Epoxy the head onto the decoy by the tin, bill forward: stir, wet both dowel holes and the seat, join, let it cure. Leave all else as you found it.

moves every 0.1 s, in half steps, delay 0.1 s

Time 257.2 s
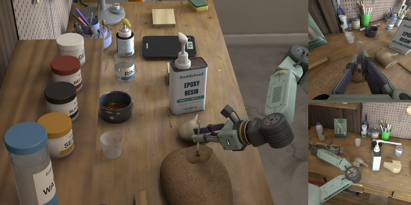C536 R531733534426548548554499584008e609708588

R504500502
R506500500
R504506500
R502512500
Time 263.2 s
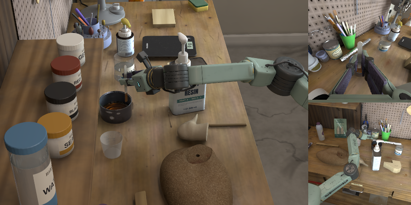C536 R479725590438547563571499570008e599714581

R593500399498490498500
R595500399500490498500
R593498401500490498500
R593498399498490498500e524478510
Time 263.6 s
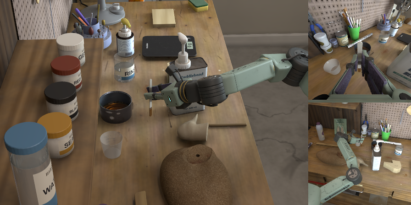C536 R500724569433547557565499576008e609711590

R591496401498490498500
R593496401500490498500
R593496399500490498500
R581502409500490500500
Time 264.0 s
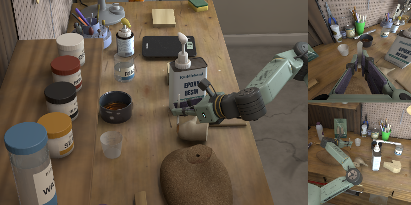C536 R520723548429547552558499581008e613707591

R565510427500492500500
R538510462
R514506484
hold
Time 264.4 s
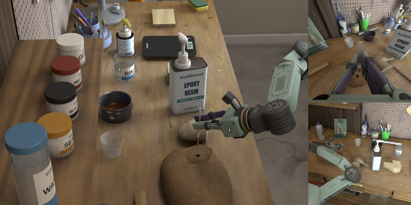C536 R532724536426547548554499584008e611705589

hold
hold
hold
hold
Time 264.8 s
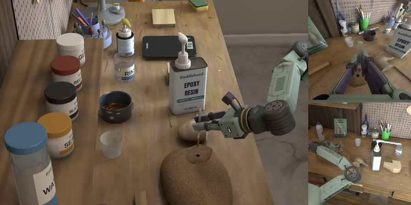C536 R531724535426547548555499584008e611705589

hold
R500512492
R502524486500498500500
R502528490
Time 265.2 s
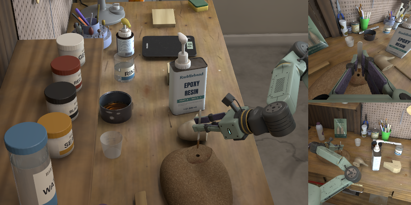C536 R531726534426547548554499584008e610705588

R500522498
R500518500
R500516498
R500518498
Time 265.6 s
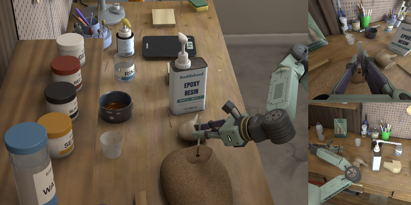C536 R532731533426547548554499584008e609707588

R500520500
R502520502
R502518504
R502510500
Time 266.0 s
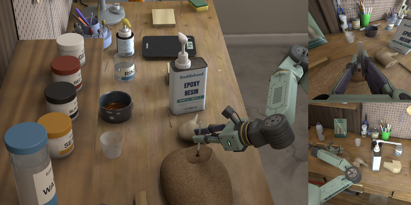C536 R532735533426547548554499584008e609709589

R504504496
hold
R500500496
R496500498
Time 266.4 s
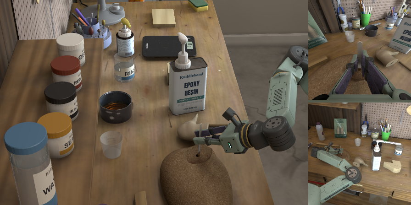C536 R532736533426547548554499584008e609709589

R494500500
R494500502
R494500504
R496500504
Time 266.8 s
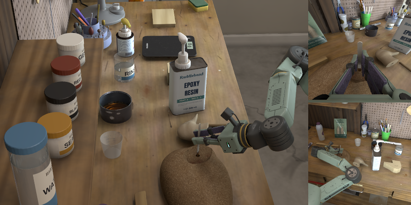C536 R531736533426547548554499584008e608709588

R500500504
R504500502
R506500500
R504506500
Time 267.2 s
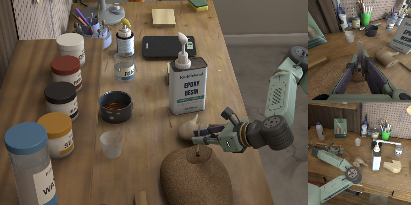C536 R531736534426547548554499584008e609710589

R502512500
R502510498
R504504496
R502502496
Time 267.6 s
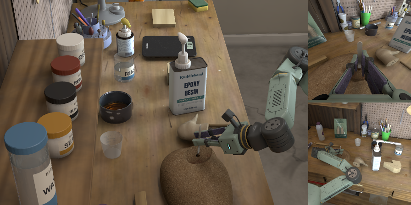C536 R532737533426547548554499584008e609710589

R500500496
R496500498
R494500500
R494500502
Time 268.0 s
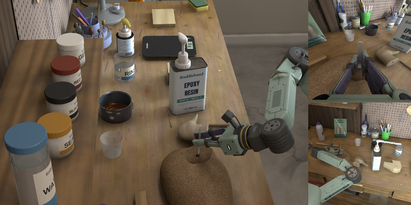C536 R532737533426547548554499584008e608710589

R494500504
R498500504
R500500504
R504500502
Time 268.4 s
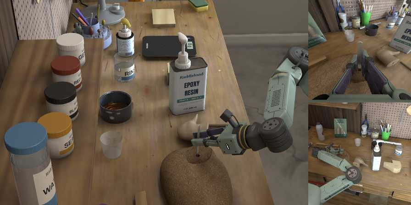C536 R531737534426547548554499584008e608710589

R506500500
R504506500
R502512500
R502510498e500492496
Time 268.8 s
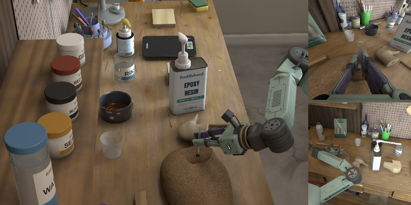C536 R532738534426547548554499584008e609710589

R504504496e504480496
R502500496e504474492
R500500496e504478494
R496500498e502486494
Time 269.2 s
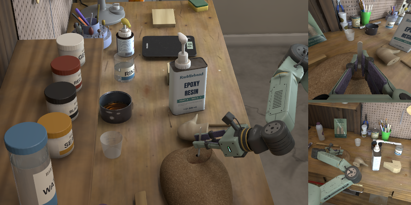C536 R532739533426547548554499584008e609707588

R494500500
R494500502
R496500504
R498500504
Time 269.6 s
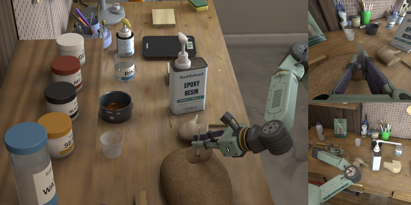C536 R531739533426548548554499584008e610706588

R500500504
R502500502
R504500500
R504498498
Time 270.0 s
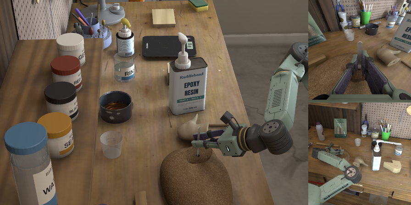C536 R531739534426547548554499584008e610706588

R502494498
R500482498
R498470498
R500464500
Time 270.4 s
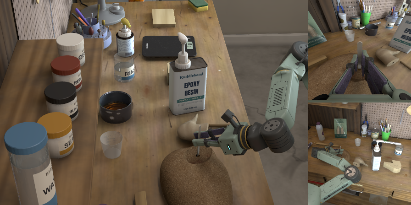C536 R532736533426547548554499584008e610705588

R500464500
R500464502
R500466502
R498468506
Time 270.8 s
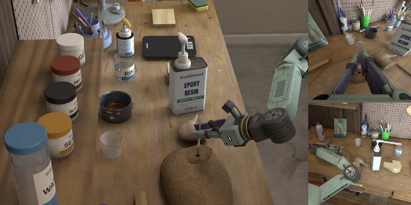C536 R532729533426547548554499584008e612702588

R498472512
R498484510
hold
hold
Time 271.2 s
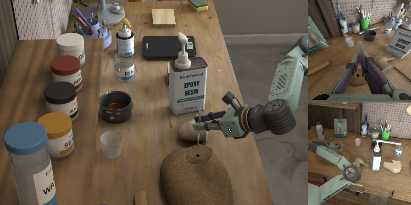C536 R531724535426547548554499584008e614700588

hold
hold
R466494538500506500500
R431490575500510498500
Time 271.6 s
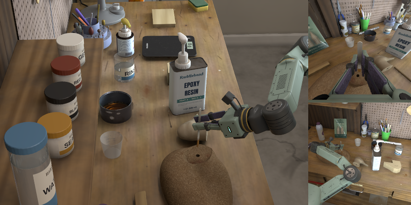C536 R531724536426547548554499584008e614700588

R415496593498510498500
R413502593498510500500
R413506593500510502500
R413508593500510502500
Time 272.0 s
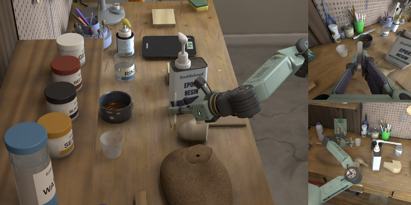C536 R513723555431549554561499579008e614703590

R415506593500508502500
R415504593502508502500
R415502591502510502500
R415502593500510502500
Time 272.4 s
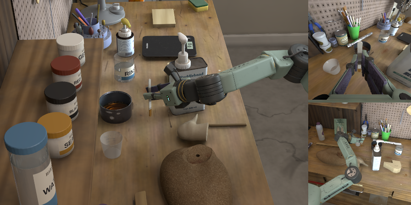C536 R494724575435549559567499574008e609707588

R415502593500510502500
R417502591502510502500
R427512577502508502500
R437524567502506502500
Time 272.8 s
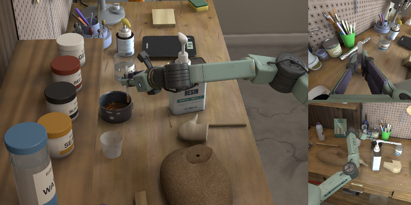C536 R476725594440549564573499569008e599711581

R452542550502506502500
R468560532502506502500
R482572518
R488576512502502502500
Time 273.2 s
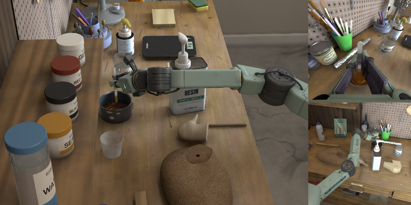C536 R467735603443548567576499565008e591718573

R494558506
R498534500
R502514500
hold
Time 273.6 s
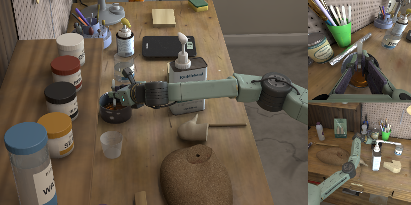C536 R466746604443547567576499565008e590724574

hold
R500492500
R506446494
R514398484500496500500
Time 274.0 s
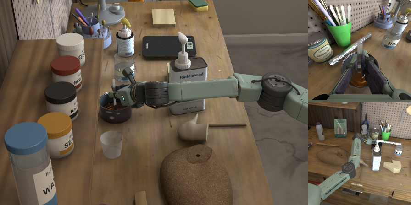C536 R466745604443547567576499565008e591724574

R532394466498492500500
R550424448498492498500
R569462427500492498500
R583488409500490498500
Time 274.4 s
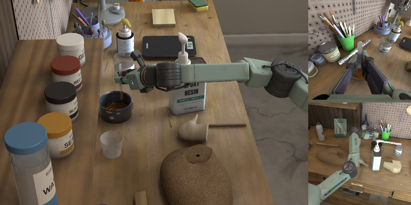C536 R474725596440548564572499569008e596714578

R593500399498490498500
R595500399498490498500e548474534
R593500399498490498500e540474524
R593498399498490498500
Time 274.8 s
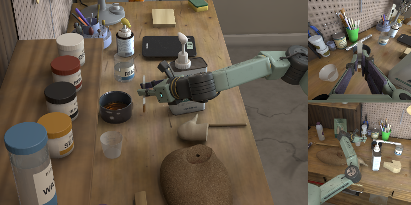C536 R494724575434547559566499575008e608708588

R595498397498490498500
R595496399500488498500
R593494399500488498500
R591496399500490500500
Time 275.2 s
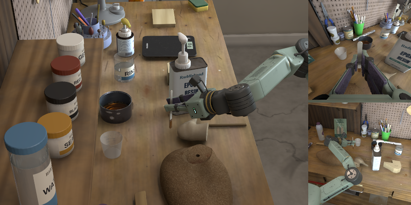C536 R515723553429547553559499580008e614704591

R583504411500492500500
R567512427500492498500
R538510460
R512506486
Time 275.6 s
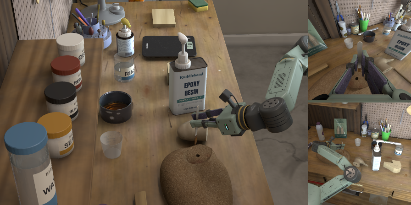C536 R531724536426547548554499584008e614701589

R500502498498500500500
hold
hold
hold
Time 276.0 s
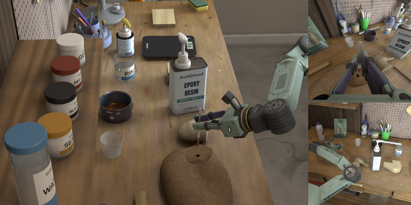C536 R531724535426548548554499584008e614701589

hold
hold
R500514492
R502526484
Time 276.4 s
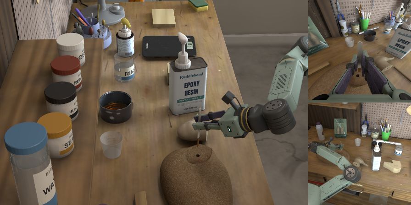C536 R531724535426548548554499584008e614701589

R502528488
R500522494
R500518500
R500518500
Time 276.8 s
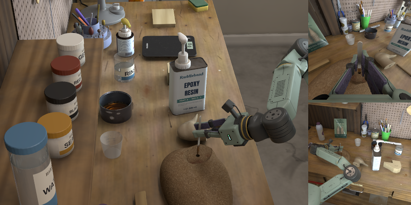C536 R531730533426547548554499584008e611702588

R500520500
R500524500
R500526500
R500526500
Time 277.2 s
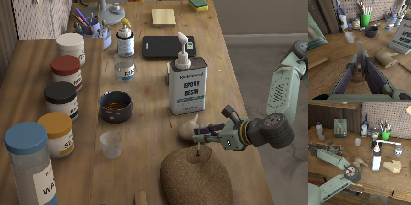C536 R531734533426547548554499584008e611704588

R502528502
R502526502
R504514500
R504504496
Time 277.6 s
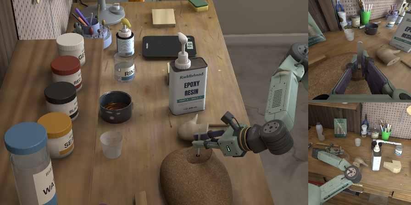C536 R532740534426547548554499584008e610706588

R502500496
R500500496
R496500498
R494500500
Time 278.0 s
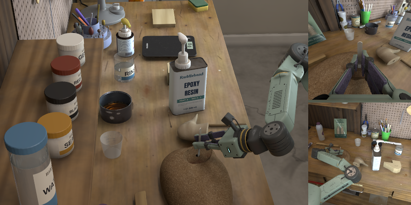C536 R532740533426547548554499584008e609706588

R494500502
R496500504
hold
R500500504
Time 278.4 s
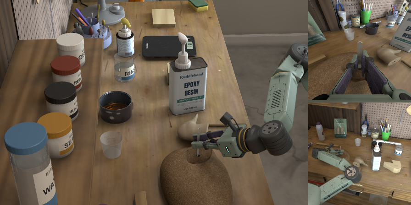C536 R531740534426548548554499584008e609706588

R502500502
R504502500
R504508500
R502512500
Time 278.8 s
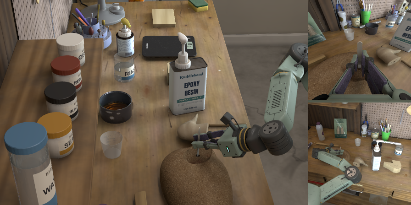C536 R531740534426547548554499584008e610707589

R502510498
R504504496
R502500496
R500500496
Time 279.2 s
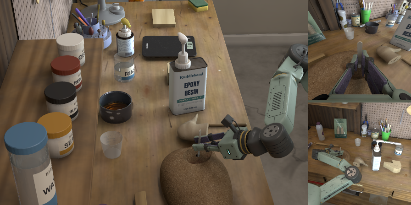C536 R532742533426547548554499584008e609707588

R496500498
R494500500
R494500502
R496500502
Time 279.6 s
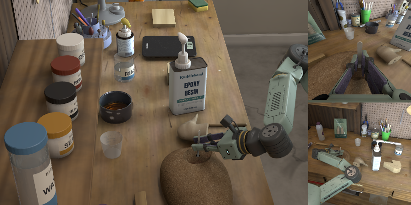C536 R531742533426548548554499584008e609707588

R498500504
hold
R502500502
R506500500
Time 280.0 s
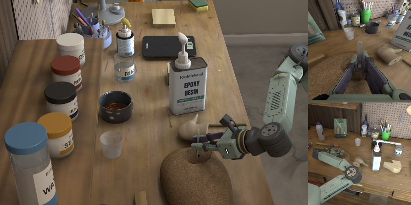C536 R531742534426548548554499584008e609707588

R504506500
R502512500
R502510498
R504504496
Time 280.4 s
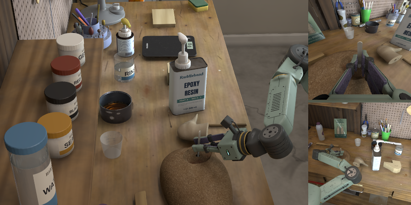C536 R532743534426547548554499584008e609708589

R502500496
R500500496
R496500498
R494500500500500500500
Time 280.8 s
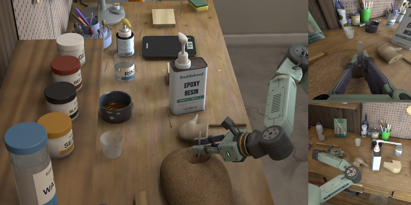C536 R532743533426547548554499584008e609708588

R494500502
R496500502
R496500504
R498500504
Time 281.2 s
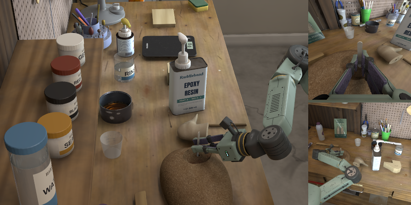C536 R531743533426548548554499584008e608708588

R502500502
R506500500
R504498498
R500492498
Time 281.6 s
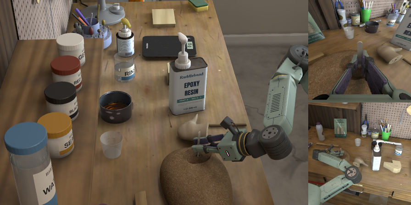C536 R532743534426547548554499584008e609708589

R498476498
R500460500e508476494
R500452500
R500450500
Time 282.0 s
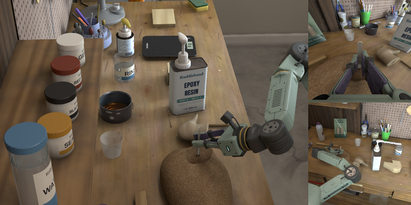C536 R532737533426547548554499584008e610706588

R500452500
R500454502
R498460508
R498470514
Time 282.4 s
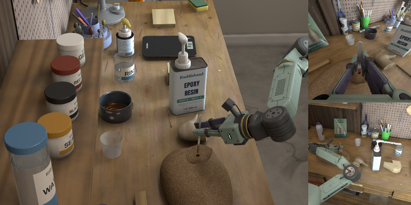C536 R531727534426547548554499584008e612701587

R498484510
hold
hold
hold
